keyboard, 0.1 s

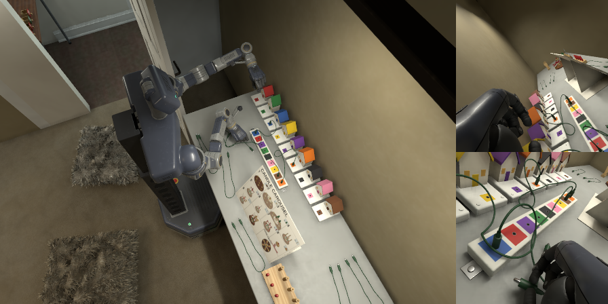R 46 1587 892, 17 97 16, 65 1 -76, 1, tips 18 34 106, 19 56 108, 7 44 66, -10 41 58, -21 40 53. L 126 1325 1048, 19 87 -47, -33 50 80, 12, tips 18 -28 106, 18 -65 107, 7 -44 75, -10 -41 66, -21 -39 59. Base. Camera 1607, -3 89 45, 100 3 0

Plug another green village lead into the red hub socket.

R> a21 r13 w10 i3 q5 x1
